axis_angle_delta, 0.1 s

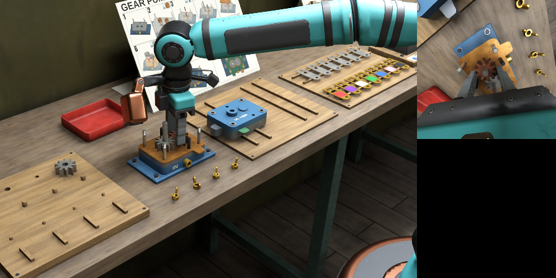R 705 -223 66, 0 0 -100, -20 98 0, 45. Camera 937 950 795, -22 -82 -53, -97 24 3

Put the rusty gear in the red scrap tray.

position: 0.1 0.0 0.2; rotation: 0.66 0.75 0.07 0.1; gripper: 3.5
